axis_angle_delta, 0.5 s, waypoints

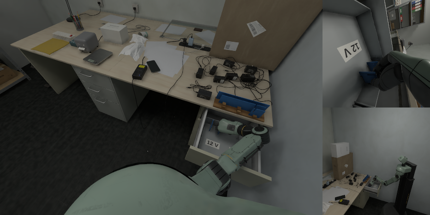R 412 -548 64, 49 -35 -80, 59 80 2, 3, tips 20 43 149, 31 67 149, 9 65 150, -13 52 68. Base. Head -18 52. Camera 102 -24 858, 59 -19 -79, -31 -95 0

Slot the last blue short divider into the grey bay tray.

position: 0.0 0.0 0.4; gripper: 1.6; thumb: 0.0 -0.5 0.0; index: 0.0 0.6 0.1; middle: -0.1 0.9 0.0; ring: 0.0 -0.3 1.0
base: -0.1 0.0 -0.1
